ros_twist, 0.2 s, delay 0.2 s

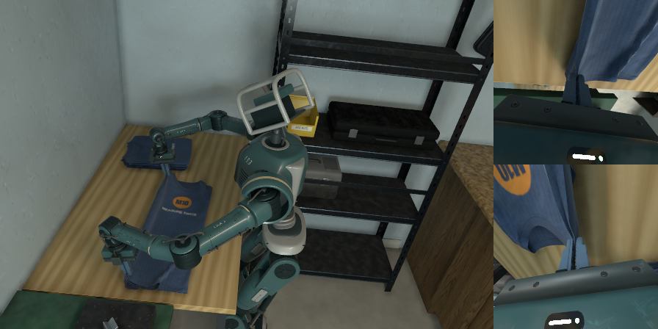R 500 -319 872, -21 0 -98, 98 -2 -21, 4. L 510 303 873, -21 0 -98, -98 0 21, 3. Base. Camera 148 1272 2025, -2 -83 -55, -99 -4 9

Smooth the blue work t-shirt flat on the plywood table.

right_twist: {linear: {x: 0.071, y: -0.002, z: -0.069}, angular: {x: 0.00, y: -0.03, z: 0.00}}
right_gripper: {position: 0.001}
left_twist: {linear: {x: 0.076, y: -0.003, z: -0.066}, angular: {x: -0.01, y: -0.02, z: 0.00}}
left_gripper: {position: 0.002}
cmd_vel: {linear: {x: 0.000, y: 0.000}, angular: {z: 0.00}}
